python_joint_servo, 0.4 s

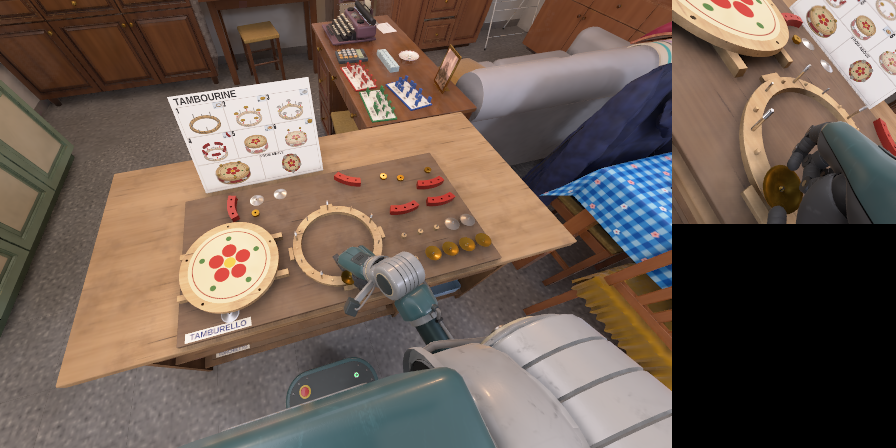R joints -23 16 -6 132 19 -70 -10, 339 -120 41, 0 0 -100, 90 43 0, 24, tips 17 20 107, 16 73 108, 6 44 67, -10 41 60, -22 40 54. Torso joints 773. Base. Camera 118 -22 681, 52 -14 -84, -27 -96 0
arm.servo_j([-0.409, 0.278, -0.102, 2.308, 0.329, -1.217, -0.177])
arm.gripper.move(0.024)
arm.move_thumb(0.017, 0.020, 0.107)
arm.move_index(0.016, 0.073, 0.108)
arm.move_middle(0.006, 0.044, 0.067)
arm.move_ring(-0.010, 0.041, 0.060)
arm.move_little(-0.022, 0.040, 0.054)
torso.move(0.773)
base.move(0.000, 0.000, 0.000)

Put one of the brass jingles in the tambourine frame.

arm.servo_j([-0.420, 0.276, -0.108, 2.270, 0.325, -1.171, -0.189])
arm.gripper.move(0.009)
arm.move_thumb(0.017, 0.024, 0.106)
arm.move_index(0.017, 0.070, 0.106)
arm.move_little(-0.021, 0.040, 0.054)
